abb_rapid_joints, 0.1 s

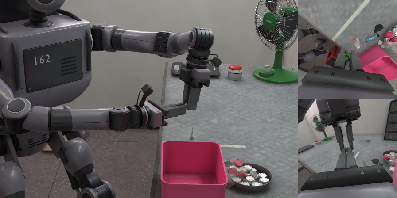R joints 71 0 -74 54 -33 28 -82, 572 181 152, 20 98 -5, 98 -21 0, 6. L joints 92 22 -66 50 83 -108 -73, 578 213 162, -4 -14 -99, 98 -21 -1, 19. Torso joints 229. Camera 1553 -817 754, -69 61 -38, 66 75 1
T_ROB_R: MoveAbsJ [70.8,0.4,-73.9,54.2,-32.9,27.6,-82.2], vmax, fine, tool0;
T_ROB_R: g_MoveTo 5.9;
T_ROB_L: MoveAbsJ [91.6,21.8,-65.7,50.3,83.3,-108.1,-73.1], vmax, fine, tool0;
T_ROB_L: g_MoveTo 19.4;
Set_torso [228.8];

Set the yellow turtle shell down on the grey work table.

T_ROB_R: MoveAbsJ [70.5,0.4,-73.8,54.1,-33.0,27.7,-82.5], vmax, fine, tool0;
T_ROB_R: g_MoveTo 6.7;
T_ROB_L: g_MoveTo 16.7;
